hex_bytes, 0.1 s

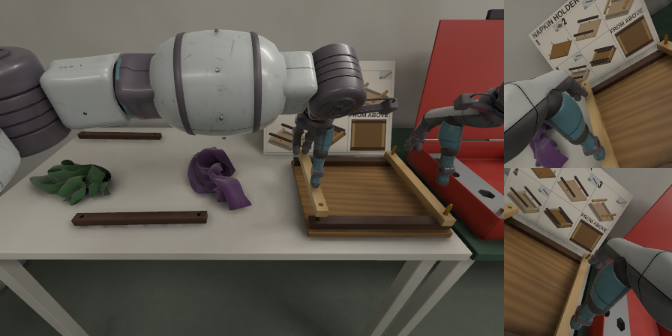R 418 319 482, 0 100 1, 6 -1 100, 119, tips 22 -12 152, 30 128 154, 6 128 155. L 137 328 484, 0 100 0, 5 0 -100, 116, tips 21 10 153, 30 -126 155, 6 -126 154. Base. Head 0 35. Camera 434, 0 58 81, 100 0 0

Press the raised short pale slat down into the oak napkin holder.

8008008008008008000008008008008008008008008008007FB8038467F380F7F9061800800800800800800800800800800800800800800
